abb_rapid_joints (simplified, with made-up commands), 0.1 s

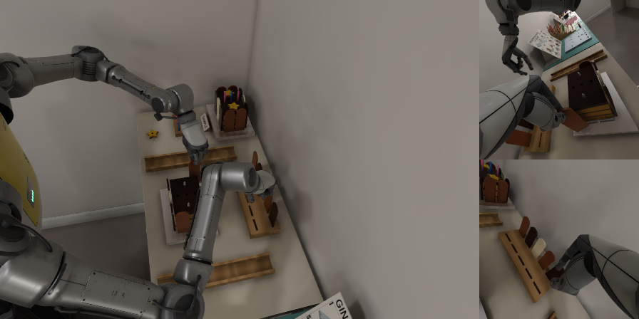R joints 39 28 -39 100 26 -79 38, 699 -118 211, 0 1 -100, 97 26 0, 9, tips 16 33 134, 17 68 135, 7 47 80, -11 43 71. L joints 45 51 -55 109 80 -54 -25, 582 126 175, 1 -4 -100, -16 99 -4, 0, tips 18 -44 133, 18 -60 134, 7 -48 68, -11 -47 60. Torso joints 928. Base. Camera 314 -623 1105, 34 56 -75, 90 -44 8
T_ROB_R: MoveAbsJ [39.4,27.7,-39.2,100.0,26.0,-78.6,38.0], v10, fine, tool0;
T_ROB_R: g_MoveTo 8.8;
T_ROB_R: Set_thumb [15.6,32.9,134.4];
T_ROB_R: Set_index [16.7,68.4,135.4];
T_ROB_R: Set_middle [6.9,47.3,80.0];
T_ROB_R: Set_ring [-11.0,43.1,71.3];
T_ROB_L: MoveAbsJ [44.7,50.9,-55.4,109.4,80.3,-54.0,-25.0], v10, fine, tool0;
T_ROB_L: g_MoveTo 0.0;
T_ROB_L: Set_thumb [17.6,-44.1,132.9];
T_ROB_L: Set_index [17.6,-59.5,134.2];
T_ROB_L: Set_middle [7.3,-48.5,67.5];
T_ROB_L: Set_ring [-10.7,-46.9,60.3];
Set_torso [927.9];
Set_base [0.0,0.0,0.0];

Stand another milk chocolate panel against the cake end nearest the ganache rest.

T_ROB_R: MoveAbsJ [42.0,24.1,-39.1,92.0,20.5,-79.4,44.1], v400, fine, tool0;
T_ROB_R: Set_thumb [15.9,32.6,134.5];
T_ROB_R: Set_index [16.5,68.8,135.5];
T_ROB_R: Set_middle [6.9,47.2,80.0];
T_ROB_R: Set_ring [-11.0,43.0,71.7];
T_ROB_L: MoveAbsJ [44.6,51.9,-55.7,110.9,86.7,-56.5,-35.2], v150, fine, tool0;
T_ROB_L: Set_thumb [19.6,-72.1,117.9];
T_ROB_L: Set_index [23.8,-30.6,118.9];
T_ROB_L: Set_middle [7.2,-48.5,67.5];
T_ROB_L: Set_ring [-10.6,-47.0,60.3];
Set_base [-0.1,-0.1,0.0];
